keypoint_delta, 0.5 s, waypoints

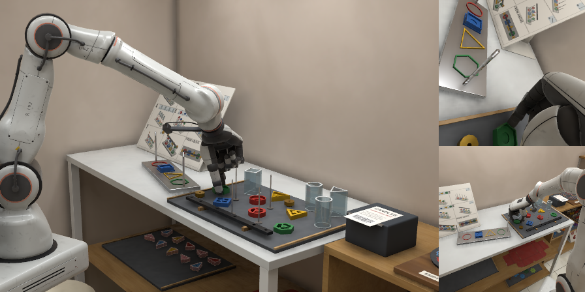R 5 514 1639, 17 98 -3, 15 1 99, 22, tips 21 35 176, 22 97 178, 9 62 99, -14 57 88, -30 57 79. Base. Camera 1350, 0 24 97, 100 0 0

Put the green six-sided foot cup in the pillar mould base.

R484403511503501514498501485t501506499i500494499m500501494r499503494l500501496 B500500500
